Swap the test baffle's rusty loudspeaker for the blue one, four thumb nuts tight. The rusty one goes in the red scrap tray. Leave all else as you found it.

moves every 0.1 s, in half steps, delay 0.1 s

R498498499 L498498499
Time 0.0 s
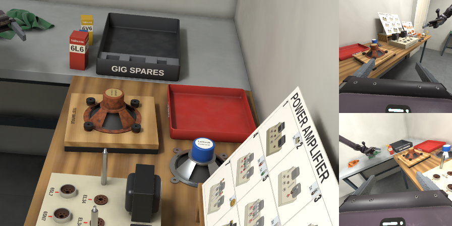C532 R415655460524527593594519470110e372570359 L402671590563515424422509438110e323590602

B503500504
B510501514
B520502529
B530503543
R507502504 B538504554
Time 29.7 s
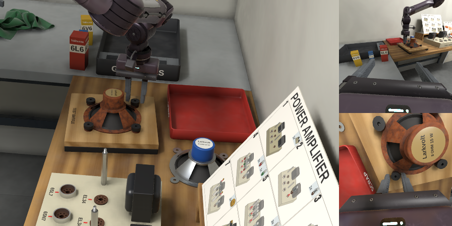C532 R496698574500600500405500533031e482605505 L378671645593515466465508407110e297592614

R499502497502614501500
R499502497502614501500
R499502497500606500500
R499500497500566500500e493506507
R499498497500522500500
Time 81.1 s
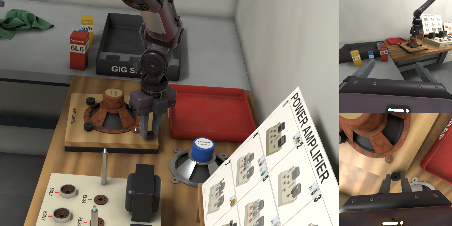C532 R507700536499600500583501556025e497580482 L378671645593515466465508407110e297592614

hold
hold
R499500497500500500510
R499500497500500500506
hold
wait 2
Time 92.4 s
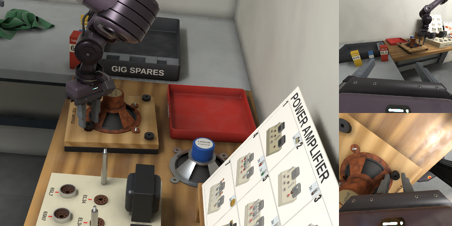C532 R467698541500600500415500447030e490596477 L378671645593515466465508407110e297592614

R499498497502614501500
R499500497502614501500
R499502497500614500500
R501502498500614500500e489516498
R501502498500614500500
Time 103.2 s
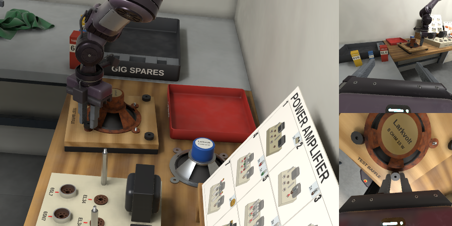C532 R467699541500600500594500466025e495585487 L378671645593515466465508407110e297592614

R500498500500386500500
R500498500500386500500
R500498500502384501500
R500498500502392501500e504476527
R500498500500434500500
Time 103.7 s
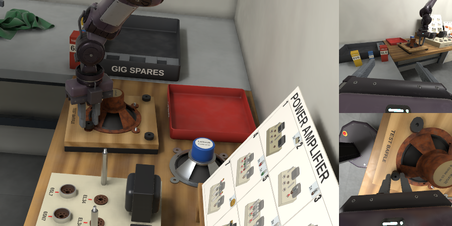C532 R467699541500600500574500568025e497579493 L378671645593515466465509407110e297592614

R500498500500478500500
hold
hold
R500498500502500501510
R500498500502500501506
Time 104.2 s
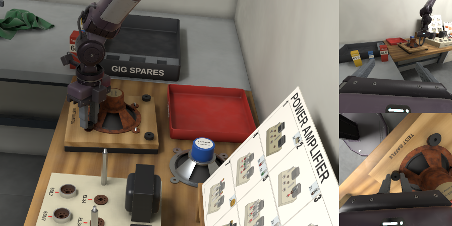C532 R467699541500600500559500581025e497578494 L378671645593515466465509407110e297592614

hold
R499500497500502500500
R499500497500528500500
R501498498500572500500
R500498496500604500500
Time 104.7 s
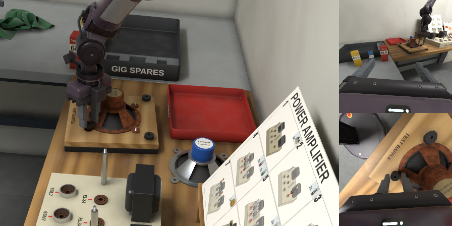C532 R467699541500600500578500563031e497580492 L378671645593515466465508407110e297592614

R500498496500614500500
R500500496500614500500
R499500497500614500500e494518487
R499498497500614500500
R501498498500616500500
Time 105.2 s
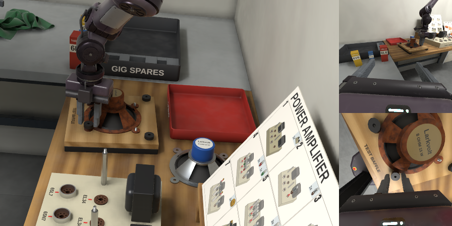C532 R467698541500600500592500461031e495585486 L378671645593515466465508407110e297592614

R500500496500616500500
R499500497500614500500
R499500497500614500500e492516490
R499500497500614500500
R501500498500614500500
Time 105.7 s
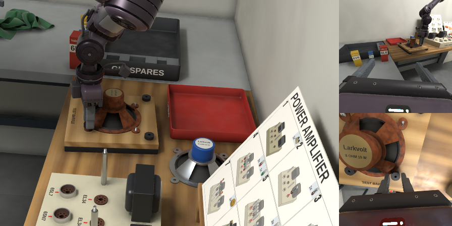C532 R467698541500600500508500400031e493590481 L378671645593515466465509407110e297592614

R501500498500614500500
R499498497500614500500
R499498497500614500500e493514493
R498500499500614500500
R499500497500616500500
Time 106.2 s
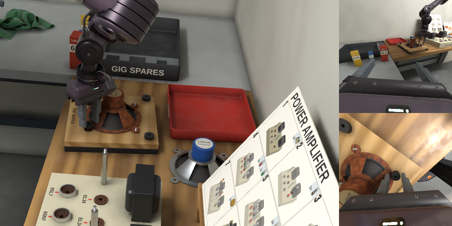C532 R467698541500600500415500447031e490595478 L378671645593515466465508407110e297592614

R499500497500616500500
R499500497500614500500
R499500497500614500500e492514495
R501500498500614500500
R500500500500614500500
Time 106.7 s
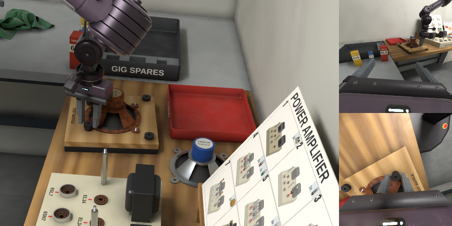C532 R467699541500600500414500551031e487600474 L378671645593515466465508407110e297592614

R499502497500614500500
R499502497500590500500
R500502496500544500500
hold
R501498498
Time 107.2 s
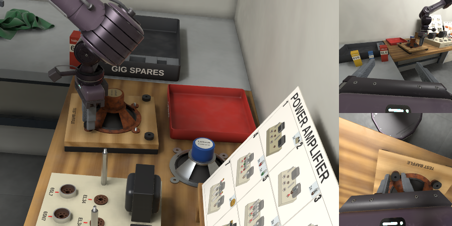C532 R467699541500600500460500592031e485603473 L378671645593515466465508407110e297592614

hold
R501498498500500500486
R499498497
hold
hold
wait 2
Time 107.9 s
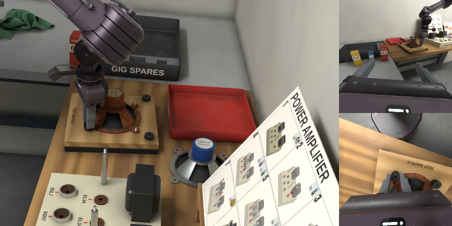C532 R467699541500600500461500592023e485603473 L378671645593515466465508407110e297592614

hold
R499500497502498501492
R499500497502472501500
R499500497500428500500e511486512
R499500497500398500500
R499500497500386500500
R499500497500384500500
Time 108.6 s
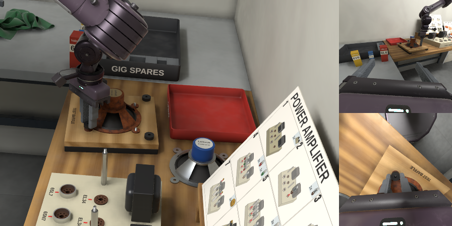C532 R467699541500600500417500555023e487600475 L378671645593515466465508407110e297592614

R499500497502386501500e515482514
R501500498502386501500
R501500498500384500500
R501500498500384500500
R501500498500386500500
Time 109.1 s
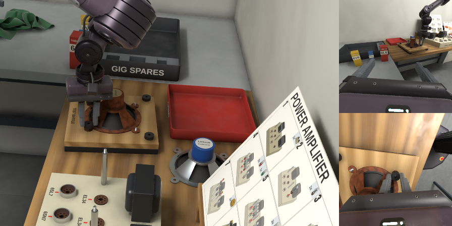C532 R467699541500600500413500451023e490595478 L378671645593515466465509407110e297592614

R501500498500386500500e511480516
R501500498500386500500
R501500498500386500500
R501500498500386500500
R501500498500384500500e511480519
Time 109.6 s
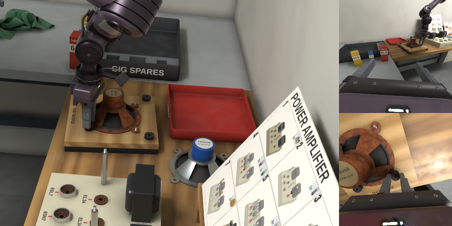C532 R467699541500600500502500400023e493591482 L378671645593515466465508407110e297592614

R501500498500384500500
R501500498500386500500
R501500498500386500500
R501500498500386500500
R501500498500386500500e509476523
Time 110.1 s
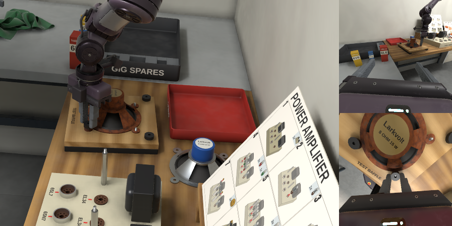C532 R467699541500600500590500456023e495586486 L378671645593515466465509407110e297592614

R501500498500384500500
R501500498500384500500
R501500498502386501500
R500500500502386501500
R501500498500412500500e503482525
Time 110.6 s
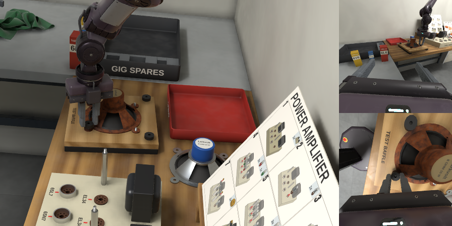C532 R467699541500600500580500559023e497580492 L378671645593515466465508407110e297592614

R501500498500458500500
hold
hold
R501500498500500500510
R501500498500500500507
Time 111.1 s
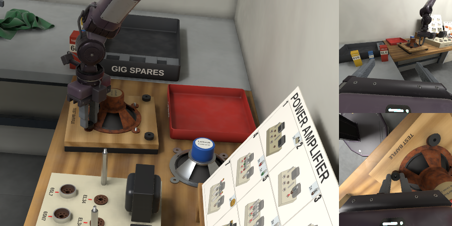C532 R467699541500600500559500580023e497578494 L378671645593515466465509407110e297592614

hold
hold
R497498498500508500500
R497498498500548500500
R499498497500592500500
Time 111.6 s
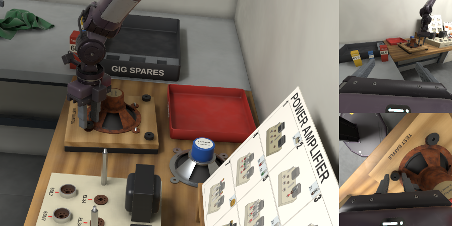C532 R467698541500600500571500570033e497579493 L378671645593515466465508407110e297592614

R500498496500610500500
R500498496500614500500e496518481
R500500496500614500500
R499500497501614498500
R499500497501614498500
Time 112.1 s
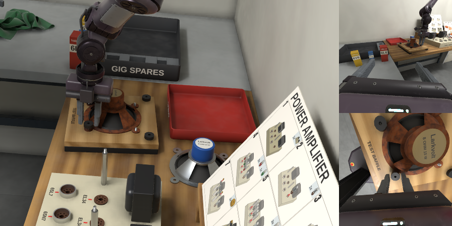C532 R467698541500600500596500471030e495585487 L378671645593515466465508407110e297592614

R499500497500616500500
R499500497500616500500e493516488
R501498498500614500500
R501498498500614500500
R499500497500614500500
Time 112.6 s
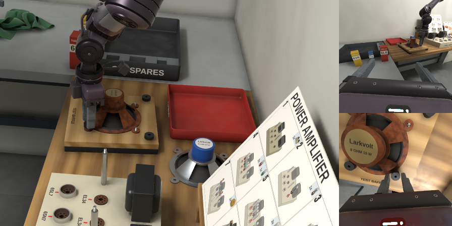C532 R467698541500600500518500402030e493590482 L378671645593515466465508407110e297592614

R499500497500614500500
R501500498500614500500e494514491
R499500497500614500500
R501500498500614500500
R499500497500614500500
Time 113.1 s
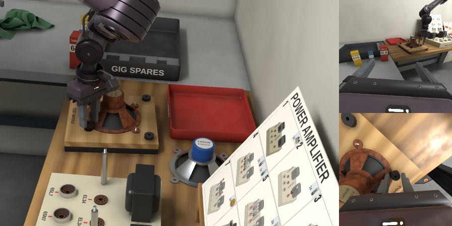C532 R467698541500600500421500438030e491595478 L378671645593515466465508407110e297592614

R499500497500616500500
R499498497500616500500e493512493
R499498497500614500500
R500500500500614500500
R498502499500614500500
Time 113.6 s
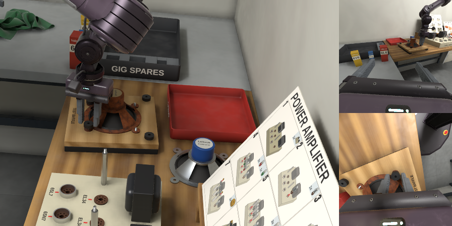C532 R467698541500600500409500542030e488599475 L378671645593515466465508407110e297592614

R499502497500614500500
R499502497500606500500
R499502497500566500500e495506497
R502500497
R502498497500504500500
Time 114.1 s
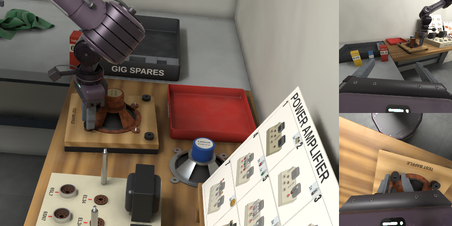C532 R467699541500600500460500592030e485602473 L378671645593515466465509407110e297592614

hold
hold
R499500497
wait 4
R499500497501500498486
R500502496
